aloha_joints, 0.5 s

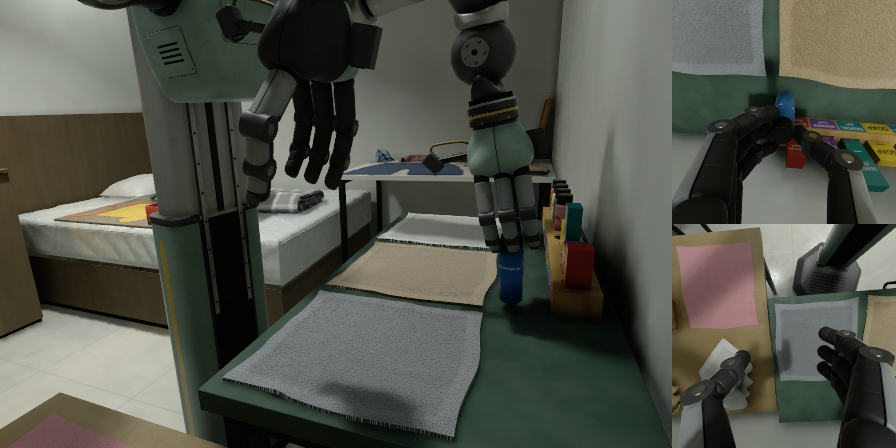R joints 122 42 -127 116 -77 26 51, 421 -265 1070, -25 -7 -97, -26 97 0, 78, tips 0 -49 145, 23 47 147, 0 47 147, -23 47 147. L joints 97 9 -114 94 -68 -6 100, 537 20 953, 19 4 -98, -26 97 -1, 22, tips 0 18 144, 23 -14 145, 0 -21 147, -23 -14 145. Torso joints 825. Base. Camera 696 -539 1121, -61 75 -25, 78 62 -5
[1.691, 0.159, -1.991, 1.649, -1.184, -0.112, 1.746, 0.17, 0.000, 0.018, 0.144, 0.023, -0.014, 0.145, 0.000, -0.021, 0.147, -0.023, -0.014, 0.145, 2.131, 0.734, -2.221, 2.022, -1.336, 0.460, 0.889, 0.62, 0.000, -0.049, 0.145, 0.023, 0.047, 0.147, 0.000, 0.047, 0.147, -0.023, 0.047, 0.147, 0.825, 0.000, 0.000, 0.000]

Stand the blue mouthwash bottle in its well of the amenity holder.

[1.852, 0.176, -1.957, 1.722, -1.231, 0.025, 1.794, 0.06, 0.000, 0.012, 0.142, 0.023, -0.013, 0.145, 0.000, -0.012, 0.145, -0.023, -0.013, 0.145, 2.134, 0.735, -2.220, 2.023, -1.338, 0.462, 0.889, 0.63, 0.000, -0.050, 0.145, 0.023, 0.047, 0.147, 0.000, 0.047, 0.147, -0.023, 0.047, 0.147, 0.824, 0.000, 0.000, 0.000]
